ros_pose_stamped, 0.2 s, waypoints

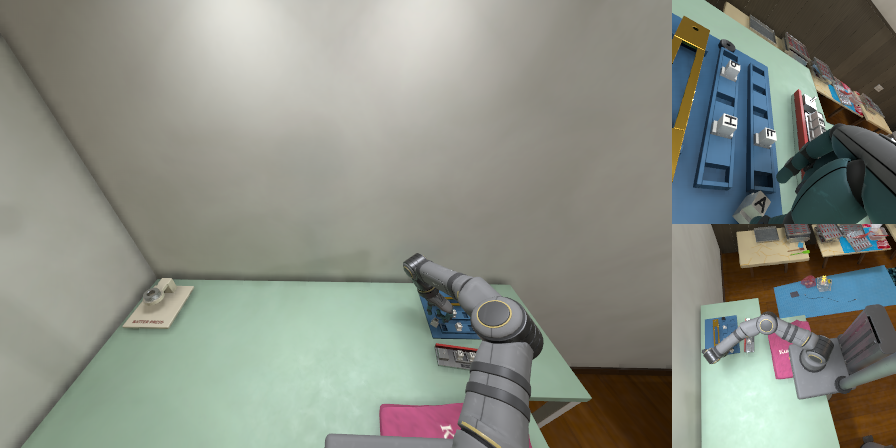R 510 -162 857, 4 -1 -100, -58 -82 -1, 21, tips 13 16 105, 13 63 105, 5 37 62. Base. Camera 28 161 1577, 81 3 -58, 3 -100 0
pose: {position: {x: 0.5097, y: -0.1623, z: 0.8572}, orientation: {x: -0.953, y: 0.303, z: -0.018, w: 0.000}}
gripper: {position: 0.0213}
thumb: {thumb_x: 0.0130, thumb_y: 0.0158, thumb_z: 0.1046}
index: {index_x: 0.0129, index_y: 0.0628, index_z: 0.1050}
middle: {middle_x: 0.0053, middle_y: 0.0367, middle_z: 0.0621}
base: {forward: 0.0000, left: 0.0000, turn_left: 0.000}

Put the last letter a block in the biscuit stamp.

pose: {position: {x: 0.5103, y: -0.1619, z: 0.8554}, orientation: {x: -0.945, y: 0.327, z: -0.002, w: 0.000}}
gripper: {position: 0.0217}
thumb: {thumb_x: 0.0131, thumb_y: 0.0152, thumb_z: 0.1045}
middle: {middle_x: 0.0053, middle_y: 0.0369, middle_z: 0.0619}
base: {forward: -0.0001, left: 0.0001, turn_left: 0.000}
